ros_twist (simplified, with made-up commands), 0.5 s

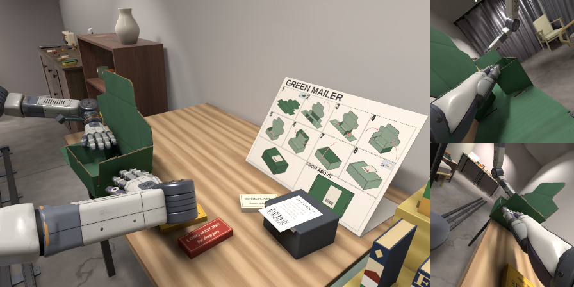R 415 -341 834, 1 43 -90, 1 90 43, 28, tips 56 104 75, 26 141 100, 5 153 102, -18 145 97, -40 121 88. L 445 28 808, -17 -51 -84, 11 84 -53, 28, tips 49 -106 75, 27 -144 97, 4 -153 101, -17 -145 97, -40 -123 85. Base. Camera 209 -900 1293, 56 70 -44, 78 -63 0

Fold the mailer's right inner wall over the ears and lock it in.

right_twist: {linear: {x: 0.003, y: 0.050, z: 0.038}, angular: {x: -0.22, y: 0.00, z: 0.05}}
right_gripper: {position: 0.030}
right_thumb: {thumb_x: 0.000, thumb_y: 0.000, thumb_z: 0.000}
right_index: {index_x: 0.000, index_y: 0.000, index_z: 0.000}
right_middle: {middle_x: 0.000, middle_y: 0.000, middle_z: 0.000}
right_ring: {ring_x: 0.000, ring_y: 0.000, ring_z: 0.000}
right_little: {little_x: 0.000, little_y: 0.000, little_z: 0.000}
left_twist: {linear: {x: 0.000, y: 0.000, z: 0.000}, angular: {x: 0.00, y: 0.00, z: 0.00}}
left_gripper: {position: 0.029}
left_thumb: {thumb_x: 0.000, thumb_y: -0.001, thumb_z: -0.002}
left_index: {index_x: 0.000, index_y: 0.000, index_z: 0.000}
left_middle: {middle_x: 0.000, middle_y: 0.000, middle_z: 0.000}
left_ring: {ring_x: 0.000, ring_y: 0.000, ring_z: 0.000}
left_little: {little_x: -0.001, little_y: -0.003, little_z: -0.003}
cmd_vel: {linear: {x: 0.000, y: 0.000}, angular: {z: 0.000}}
